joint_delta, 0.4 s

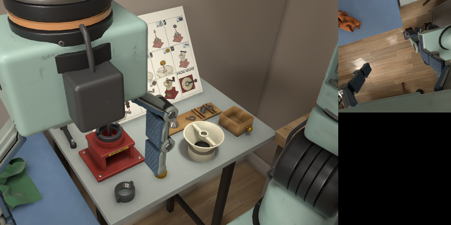R joints -99 -7 -17 97 -2 89 82, 90 340 407, 0 0 -100, 1 -100 0, 136. Torso joints 424. Base. Camera -116 405 679, 63 -47 -62, -57 -82 5

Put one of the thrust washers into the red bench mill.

R529436468605475455372438 B500500500
